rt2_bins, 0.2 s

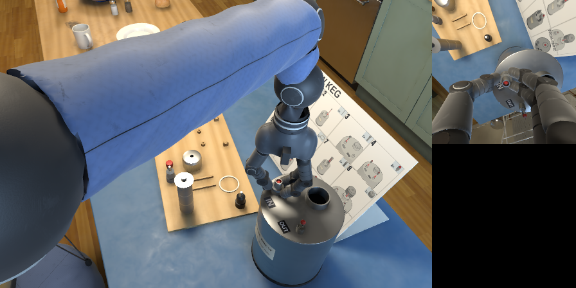R 865 -247 243, 0 0 -100, 94 -35 0, 14, tips 0 -18 176, 15 17 177, -15 20 178. Base. Camera 651 -658 845, 13 67 -73, 98 -19 0

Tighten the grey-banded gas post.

0 128 129 128 128 128 133 235 128 121 130 128 132 129 128 137 131 128 128 128
